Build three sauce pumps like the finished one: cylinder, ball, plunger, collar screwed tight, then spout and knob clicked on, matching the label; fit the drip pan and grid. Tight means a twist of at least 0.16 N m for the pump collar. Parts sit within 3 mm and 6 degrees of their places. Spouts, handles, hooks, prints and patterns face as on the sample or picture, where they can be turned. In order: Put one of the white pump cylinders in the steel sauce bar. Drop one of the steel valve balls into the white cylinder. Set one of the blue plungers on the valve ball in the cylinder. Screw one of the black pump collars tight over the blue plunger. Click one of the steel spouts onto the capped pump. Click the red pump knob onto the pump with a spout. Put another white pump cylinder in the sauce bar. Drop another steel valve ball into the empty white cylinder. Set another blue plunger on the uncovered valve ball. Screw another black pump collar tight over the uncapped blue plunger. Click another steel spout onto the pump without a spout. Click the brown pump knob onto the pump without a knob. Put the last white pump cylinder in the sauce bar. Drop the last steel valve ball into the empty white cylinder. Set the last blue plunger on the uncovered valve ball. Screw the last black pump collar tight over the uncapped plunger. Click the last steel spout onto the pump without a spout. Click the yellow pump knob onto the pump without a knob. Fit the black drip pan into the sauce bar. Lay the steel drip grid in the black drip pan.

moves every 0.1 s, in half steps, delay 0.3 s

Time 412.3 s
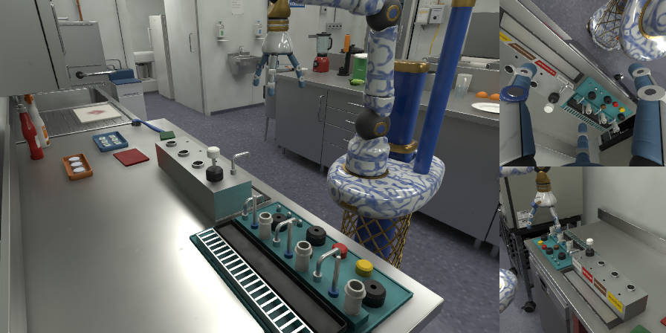C525 R520547486501600500571500429142t500418647i571541647m429541647e598499503

hold
R500494500
R500480500e500482500
R500464500e500464500
R500454500e500456500
R500454500e500458500
R500462500e500458500
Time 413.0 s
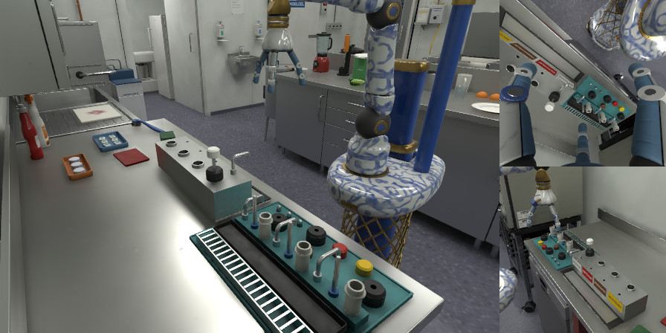C525 R520542486500600500571500429142t500418647i571541647m429541647e598495503

R500476500e502466501
hold
hold
hold
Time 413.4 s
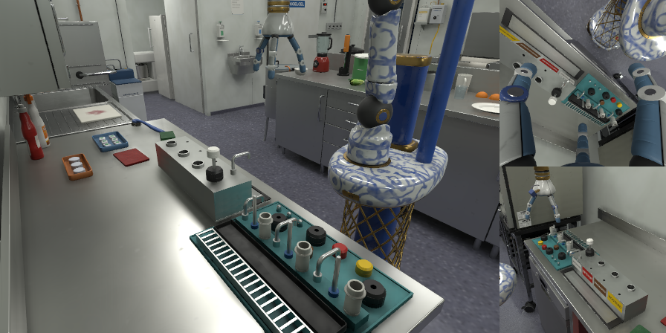C525 R520534486501600500571500429142t500418647i571541647m429541647e598486503

hold
hold
B502498500
B510490500
B520479501
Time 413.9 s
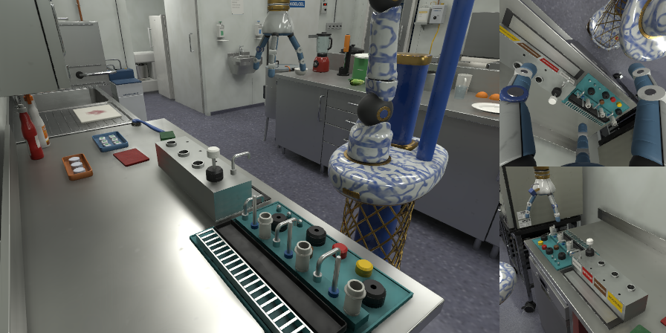C525 R520534486500600500571500429142t500418647i571541647m429541647e598486503

B529469501
B535464501
B536463501
B531467501
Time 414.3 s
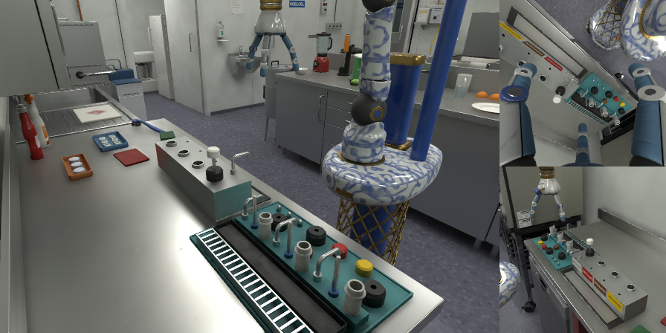C525 R509534486500600500571500429142t500418647i571541647m429541647e588486504

B523476500
B512487500
hold
hold
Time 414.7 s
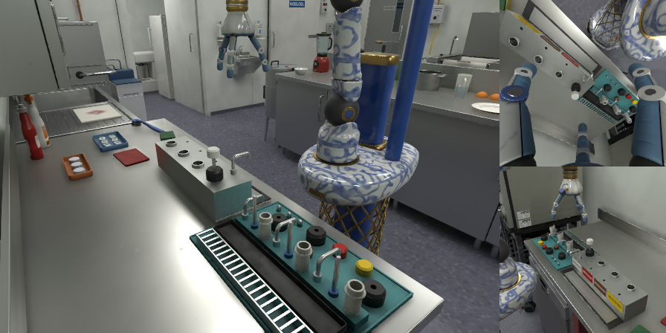C525 R489534487501600500571499430142t500418647i571541647m429541647e568486504

hold
hold
hold
hold
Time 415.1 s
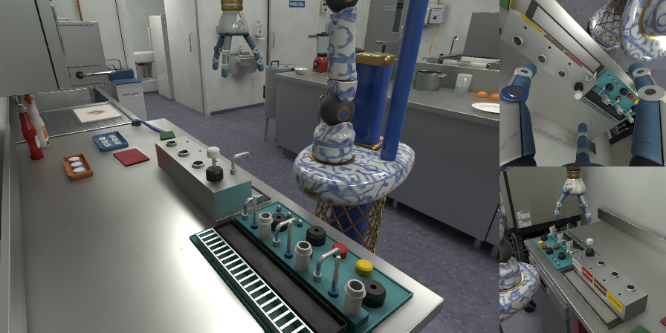C525 R488534487500600500571500430142t500418647i571541647m429541647e567486504

R504482491t500503500i497498500m503499500
R509468478500502500500t500509500i493496500m507496500
R520478454500506500500t500512500i490494500m510494500
R532500429500508500500t500511500i491495500m509494500
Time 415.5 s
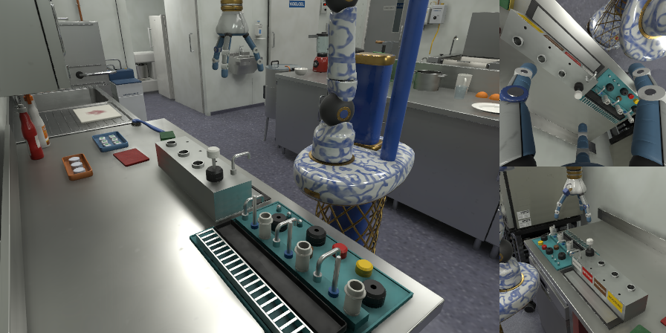C525 R488533486500600500571500430142t500419647i570541647m430541647e567486504

R538522414500508500500t500508500i491495500m509495500
R537536411500510500500t500506500i491495500m509495500
R537544411498512499500t500505500i491495500m509495500
R537546411498512499500t500505500i491495500m509495500
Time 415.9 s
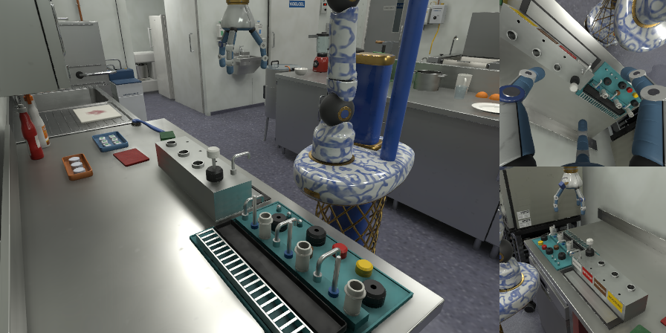C525 R495532472500600500567500426120t500432647i559534647m441534647e569486503

R537544411498512499500t500506500i491495500m509495500
R536544413498514499500t500507500i491494500m509494500
R536546413498514499500t500508500i490494500m510494500
R537546411498514499500t500508500i490494500m510494500
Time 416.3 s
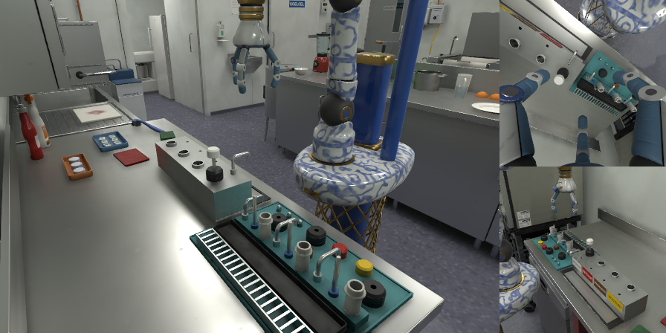C525 R503542453500600501560500420099t500439647i548528647m452528647e569486501

R537544411497514501500t500508500i490494500m510494500
R536544413497516501500t500508500i489494500m511494500
R536544413498516499500t500509500i489494500m511494500
R537544411498516499500t500512500i495497500m505497500
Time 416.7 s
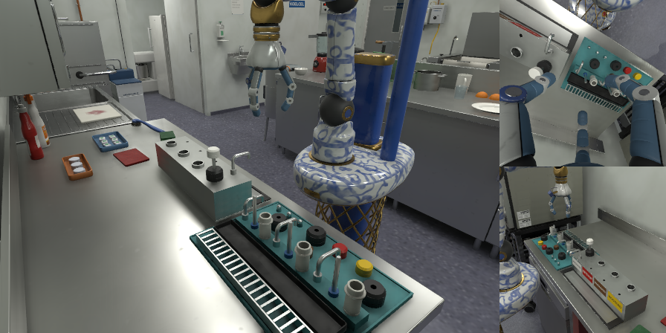C525 R512552434500600500551500414076t500448647i537521647m463521647e564487497

R535544411497516501500t500512500i495497500m505497500
R537544411498516499500t500513500
R535546411498516499500t500502499i495497499m506497499
R535546411498516499500t500506498i490494497m510494497
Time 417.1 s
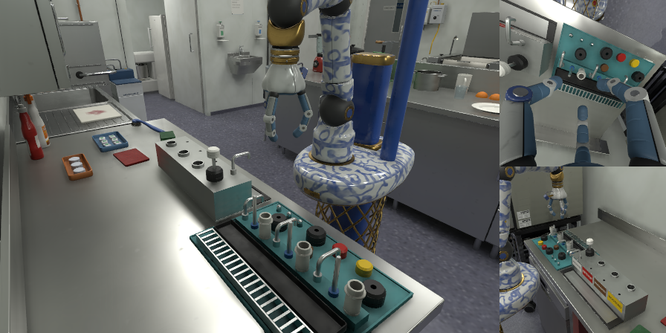C525 R520562415500600500540500408054t500461647i529516647m471516647e556490488

R537544411497516501500t500502499i498499499m502499499
R537544411497514501500t500508499i494497498m505497498
R535544411498514499500t500502501i505503501m495503501
R533544410498514499500
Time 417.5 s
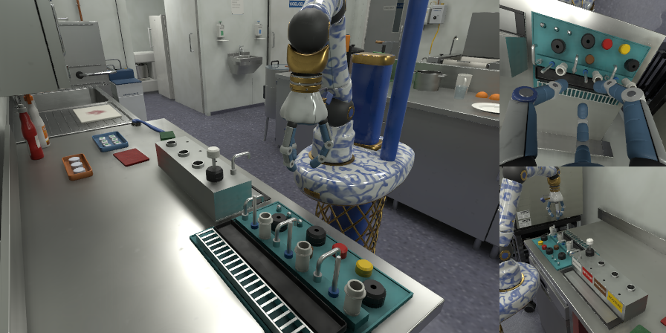C525 R529572395500600501528501404037t500468646i521512645m479512645e550496474

R533544410497514501500
R535544413497512501500
R535548413498512499500
R532552414498510499500
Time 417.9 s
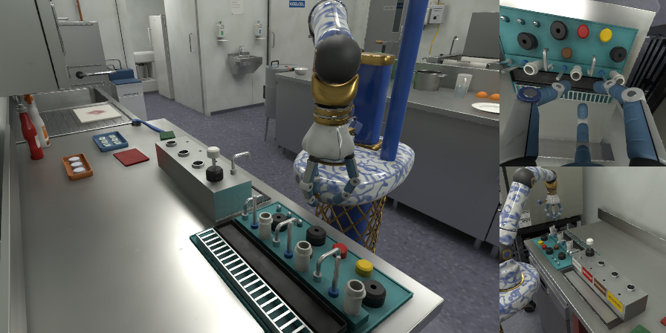C525 R537582376500600501518501402042t500470647i525514646m475514646e548506457

R526562424497510501500
R523568436497508501500
R513560462
R502548484497502501500
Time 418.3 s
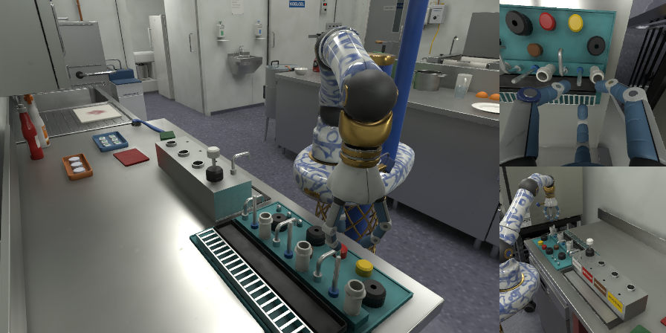C525 R545594359500600501510501401043t500470647i526515646m474515646e551522440

R497524497
hold
R498500499500500500500
hold
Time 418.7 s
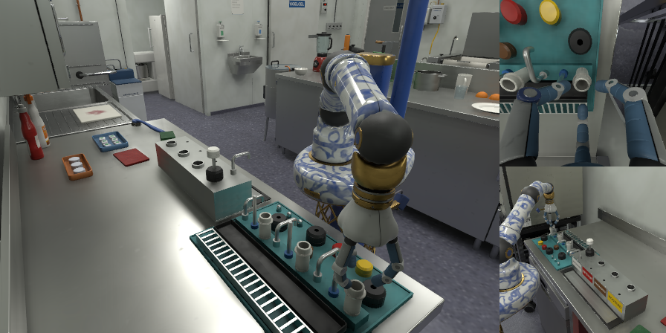C525 R547604353500600500508500400043t500470647i526515646m474515646e552529435

hold
hold
R501514503
R502530505t500503500i498499500m502499500
R503532503t500503499
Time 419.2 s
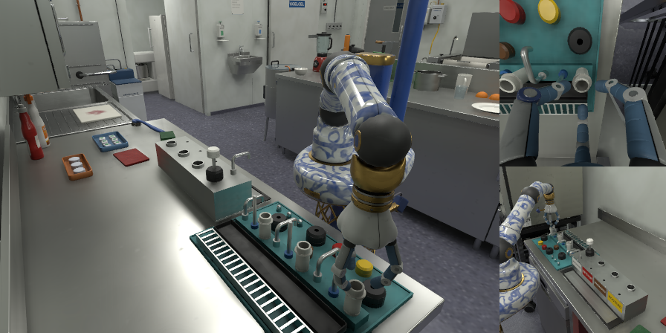C525 R547604353500600500508500400043t500470647i526515646m474515646e552529435

R502524501t500507498i492495498m508496498
R500514500t500501500i499500500m501500500
Rt500505499i494497498m506497498
Rt500498501i502501501m498501501
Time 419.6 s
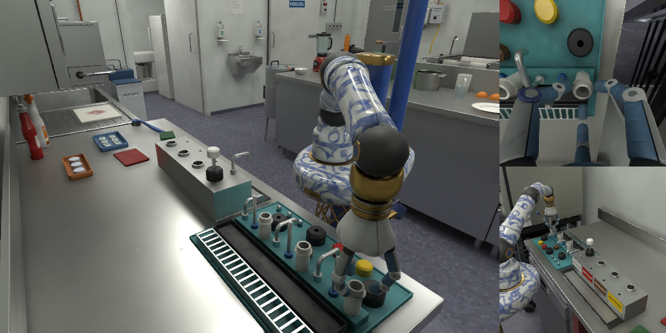C525 R548610354500600500508500400039t500473646i524514646m476514646e551530434

Rt500501501i500500501m500500501
Rt500503501i496497501m504497501
Ri493496501m504497501
Rt500505500i496498500
Rt500501500i499500500m501500500
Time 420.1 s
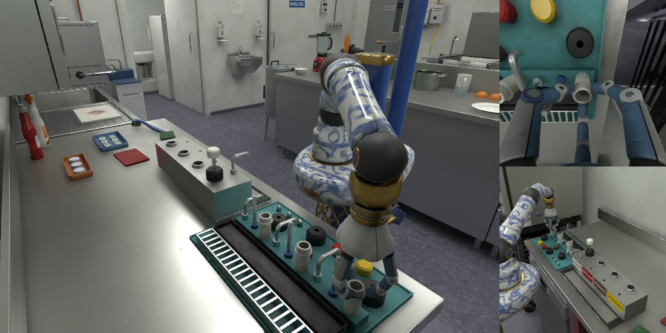C525 R547611354500600500508500400034t500475646i522513646m478513646e551530434

Rt500506497i494496496m507496496
Rt500510495i487492493m513493493
Rt500513494i484490491m517490491
Rt500510495i487492493m513492493
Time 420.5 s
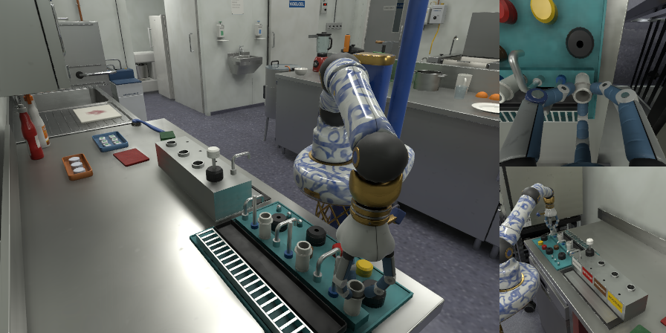C525 R547611354500600500508500400027t500478647i519511647m481511647e551530434

Rt500508497i489493495m511494495
hold
hold
R499478502i489494495
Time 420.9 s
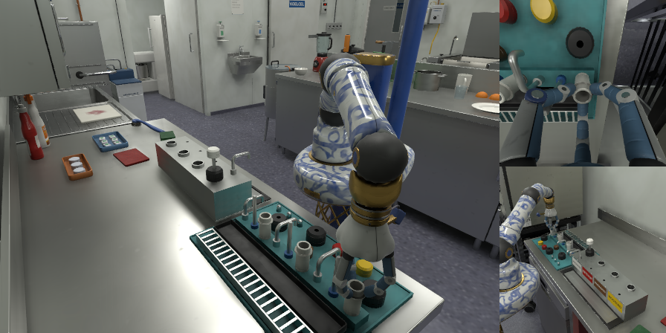C525 R548611354500600500508500400025t500479646i518510646m482510646e551530434

R499454502
R499432504
R496418505
R490406513
